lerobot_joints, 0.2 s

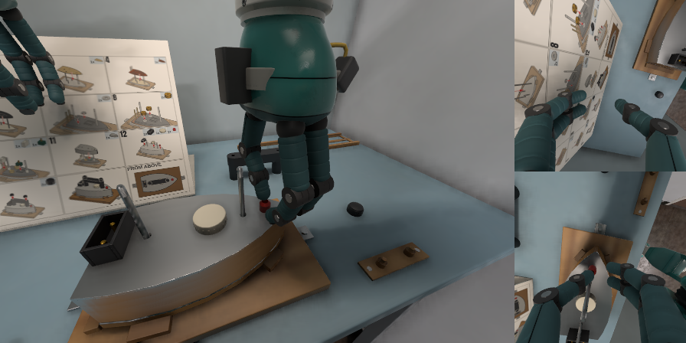R joints 122 43 -109 121 -78 55 69, 339 -49 102, -1 0 -100, -91 -41 1, 17, tips 0 -18 145, 12 17 146, -12 17 146. L joints 106 71 -88 101 -75 83 -109, 476 242 192, 0 0 -100, -93 -36 -1, 40, tips 0 30 146, 12 -27 146, -12 -28 147. Torso joints 473. Base. Head -8 32. Camera 196 -12 226, 84 -12 -53, -14 -99 0
{"right_j1.pos": 121.8, "right_j2.pos": 42.9, "right_j3.pos": -109.2, "right_j4.pos": 121.0, "right_j5.pos": -78.3, "right_j6.pos": 55.5, "right_j7.pos": 69.1, "right_grip.pos": 14, "right_thumb_x.pos": 0.0, "right_thumb_y.pos": -17.5, "right_thumb_z.pos": 145.2, "right_index_x.pos": 11.5, "right_index_y.pos": 16.7, "right_index_z.pos": 146.1, "right_middle_x.pos": -11.5, "right_middle_y.pos": 17.1, "right_middle_z.pos": 146.4, "left_j1.pos": 105.7, "left_j2.pos": 71.2, "left_j3.pos": -87.9, "left_j4.pos": 101.0, "left_j5.pos": -75.3, "left_j6.pos": 82.6, "left_j7.pos": -108.6, "left_grip.pos": 32, "left_thumb_x.pos": 0.0, "left_thumb_y.pos": 29.5, "left_thumb_z.pos": 145.5, "left_index_x.pos": 11.5, "left_index_y.pos": -27.5, "left_index_z.pos": 146.2, "left_middle_x.pos": -11.5, "left_middle_y.pos": -27.9, "left_middle_z.pos": 146.5, "t1.pos": 472.8, "forward.pos": 0.0, "left.pos": 0.0, "turn_left.pos": 0.0, "pan.pos": -8.0, "tilt.pos": 31.9}

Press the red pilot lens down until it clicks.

{"right_j1.pos": 121.9, "right_j2.pos": 43.1, "right_j3.pos": -109.4, "right_j4.pos": 121.9, "right_j5.pos": -78.9, "right_j6.pos": 55.3, "right_j7.pos": 69.8, "right_grip.pos": 14, "right_thumb_x.pos": 0.0, "right_thumb_y.pos": -17.4, "right_thumb_z.pos": 145.2, "right_index_x.pos": 11.5, "right_index_y.pos": 16.8, "right_index_z.pos": 146.1, "right_middle_x.pos": -11.5, "right_middle_y.pos": 17.0, "right_middle_z.pos": 146.4, "left_j1.pos": 105.7, "left_j2.pos": 71.2, "left_j3.pos": -87.9, "left_j4.pos": 101.0, "left_j5.pos": -75.3, "left_j6.pos": 82.6, "left_j7.pos": -108.6, "left_grip.pos": 32, "left_thumb_x.pos": 0.0, "left_thumb_y.pos": 29.9, "left_thumb_z.pos": 145.4, "left_index_x.pos": 11.5, "left_index_y.pos": -27.6, "left_index_z.pos": 146.2, "left_middle_x.pos": -11.5, "left_middle_y.pos": -28.0, "left_middle_z.pos": 146.5, "t1.pos": 472.7, "forward.pos": 0.0, "left.pos": 0.0, "turn_left.pos": 0.0, "pan.pos": -8.1, "tilt.pos": 31.8}
